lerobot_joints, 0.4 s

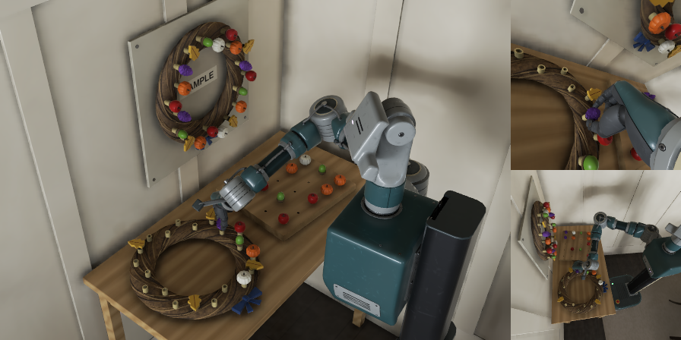R joints 86 36 -111 105 43 -83 116, 558 -132 80, 2 -2 -100, 81 -58 3, 14, tips 15 26 124, 15 65 126, 7 44 65, -10 42 58, -21 41 53. Torso joints 658. Base. Camera -247 903 1317, 43 -65 -62, -83 -56 0
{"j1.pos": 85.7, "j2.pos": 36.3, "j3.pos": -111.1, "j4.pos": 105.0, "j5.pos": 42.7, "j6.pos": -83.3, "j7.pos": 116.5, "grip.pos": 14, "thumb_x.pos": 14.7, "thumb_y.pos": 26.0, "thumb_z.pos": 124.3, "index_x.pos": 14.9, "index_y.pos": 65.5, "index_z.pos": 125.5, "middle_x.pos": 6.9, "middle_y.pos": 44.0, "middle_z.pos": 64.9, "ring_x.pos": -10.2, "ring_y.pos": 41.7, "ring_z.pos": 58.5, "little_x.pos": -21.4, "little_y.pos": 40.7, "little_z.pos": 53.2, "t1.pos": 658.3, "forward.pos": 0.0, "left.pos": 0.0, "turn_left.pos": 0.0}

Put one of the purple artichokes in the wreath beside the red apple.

{"j1.pos": 85.7, "j2.pos": 36.4, "j3.pos": -111.0, "j4.pos": 105.2, "j5.pos": 42.6, "j6.pos": -83.5, "j7.pos": 116.6, "grip.pos": 19, "thumb_x.pos": 14.7, "thumb_y.pos": 23.5, "thumb_z.pos": 124.5, "index_x.pos": 14.8, "index_y.pos": 68.0, "index_z.pos": 125.7, "middle_x.pos": 6.8, "middle_y.pos": 44.1, "middle_z.pos": 64.9, "ring_x.pos": -10.3, "ring_y.pos": 40.3, "ring_z.pos": 58.8, "little_x.pos": -20.9, "little_y.pos": 39.8, "little_z.pos": 53.8, "t1.pos": 658.3, "forward.pos": 0.0, "left.pos": -0.1, "turn_left.pos": 0.0}
